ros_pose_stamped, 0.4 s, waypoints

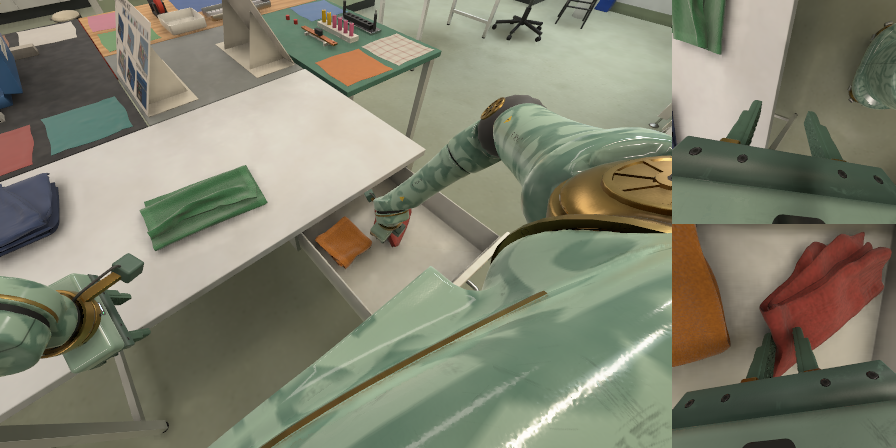R 377 -457 711, 17 -30 -94, 15 -93 33, 24. L 410 137 972, 34 -8 -94, -94 0 -34, 56. Base. Head -38 55. Camera 107 -44 1413, 45 -35 -82, -61 -79 0
right_pose: {position: {x: 0.3766, y: -0.4574, z: 0.7107}, orientation: {x: 0.980, y: 0.088, z: 0.072, w: 0.162}}
right_gripper: {position: 0.0240}
left_pose: {position: {x: 0.4098, y: 0.1369, z: 0.9716}, orientation: {x: -0.692, y: 0.700, z: -0.150, w: 0.093}}
left_gripper: {position: 0.0562}
base: {forward: 0.0000, left: 0.0000, turn_left: 0.000}
head: {pan: -0.662, tilt: 0.959}

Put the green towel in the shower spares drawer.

right_pose: {position: {x: 0.3719, y: -0.4489, z: 0.7165}, orientation: {x: 0.982, y: 0.087, z: 0.074, w: 0.153}}
right_gripper: {position: 0.0339}
left_pose: {position: {x: 0.4099, y: 0.1369, z: 0.9715}, orientation: {x: -0.692, y: 0.700, z: -0.150, w: 0.094}}
base: {forward: 0.0002, left: 0.0000, turn_left: 0.000}
